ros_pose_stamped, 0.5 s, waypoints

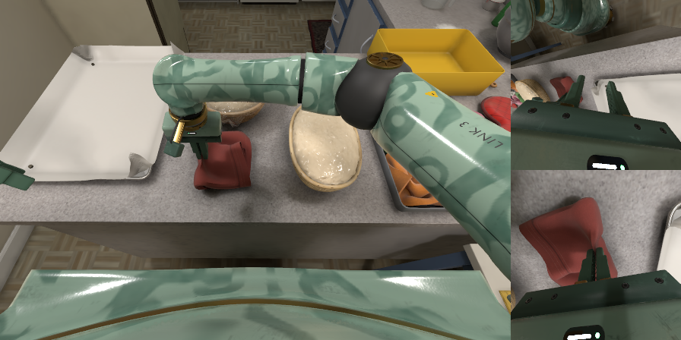R 419 132 57, -1 3 -100, -4 100 4, 4. L 276 372 203, 1 -35 -94, 47 83 -30, 40. Base. Head 0 60. Camera 118 0 499, 50 0 -87, 0 -100 0
right_pose: {position: {x: 0.4190, y: 0.1319, z: 0.0572}, orientation: {x: 0.022, y: -1.000, z: -0.017, w: 0.003}}
right_gripper: {position: 0.0043}
left_pose: {position: {x: 0.2759, y: 0.3723, z: 0.2026}, orientation: {x: 0.236, y: 0.956, z: -0.169, w: 0.049}}
left_gripper: {position: 0.0395}
base: {forward: 0.0000, left: 0.0000, turn_left: 0.000}
head: {pan: 0.002, tilt: 1.049}

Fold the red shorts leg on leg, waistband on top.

right_pose: {position: {x: 0.4178, y: 0.1492, z: 0.0328}, orientation: {x: 0.023, y: -1.000, z: -0.002, w: 0.002}}
right_gripper: {position: 0.0010}
left_pose: {position: {x: 0.2759, y: 0.3723, z: 0.2026}, orientation: {x: 0.236, y: 0.956, z: -0.170, w: 0.049}}
base: {forward: 0.0000, left: 0.0001, turn_left: 0.000}
